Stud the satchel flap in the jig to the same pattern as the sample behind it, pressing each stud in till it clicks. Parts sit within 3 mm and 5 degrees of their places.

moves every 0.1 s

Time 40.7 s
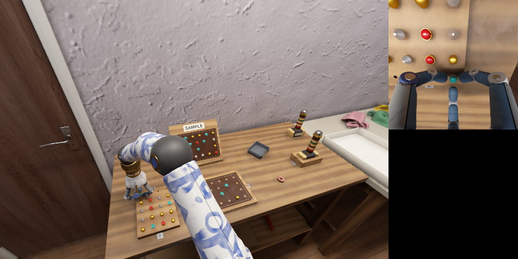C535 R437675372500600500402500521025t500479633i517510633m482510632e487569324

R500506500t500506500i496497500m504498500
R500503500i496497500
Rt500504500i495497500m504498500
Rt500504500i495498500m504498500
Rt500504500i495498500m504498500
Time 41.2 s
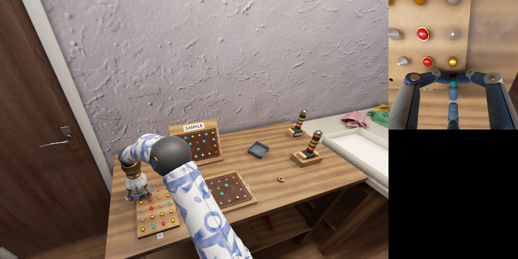C535 R436677372500600500402500521013t500486633i512507633m486508633e486570325

Rt500501499i497499498m503498498
Rt500504496i492496494m508495494
Rt500508493i488493490m512493490
R501498500i488493490m512493490
R501493500
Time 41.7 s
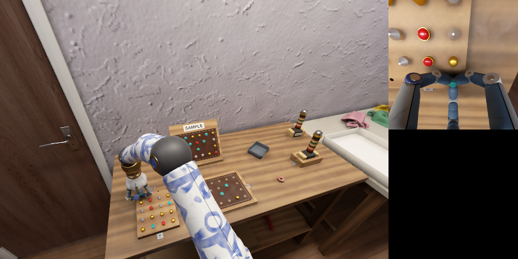C535 R437677372500600500402500521011t500487632i511506632m487507632e486570325

R500485500
R502480500m512494492
R513482501
R527488503
R540493504
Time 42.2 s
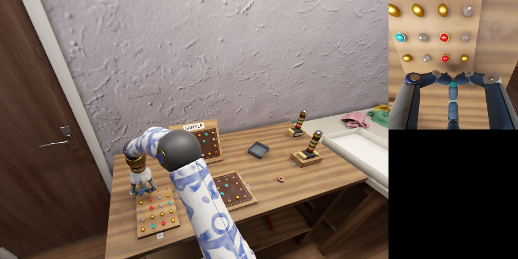C535 R445669373500600500402499521011t500487631i511506632m487507632e491564322

R548496504
R551497504
R552498504
R551499504e522489496
R551500505e521490496
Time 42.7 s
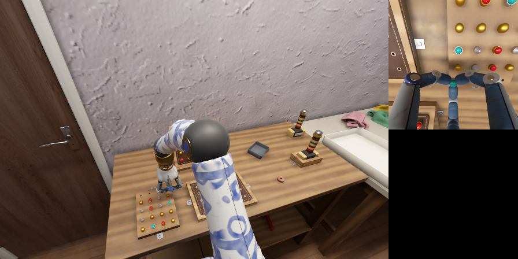C535 R473668375500600500402499521011t500487631i511506632m487507632e506556320

R552500505
R552500504
R551500504
R551500505
R551501505
